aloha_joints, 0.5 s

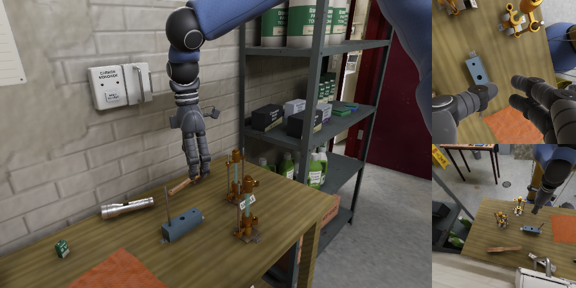R joints -26 135 21 119 -59 34 6, 612 -416 1078, -10 5 -99, -76 64 11, 16, tips 0 -20 176, 15 19 178, -15 18 178. Torso joints 654. Base. Camera 250 100 1415, 46 -80 -39, -87 -49 -3
[-0.459, 2.361, 0.368, 2.075, -1.022, 0.593, 0.099, 0.11, 0.000, -0.020, 0.176, 0.015, 0.019, 0.178, -0.015, 0.018, 0.178, 0.654, 0.000, 0.000, 0.000]

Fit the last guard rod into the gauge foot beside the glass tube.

[-0.654, 2.382, 0.520, 1.939, -1.030, 0.559, -0.207, 0.10, 0.000, -0.021, 0.176, 0.015, 0.019, 0.178, -0.015, 0.018, 0.178, 0.654, 0.000, 0.000, 0.000]
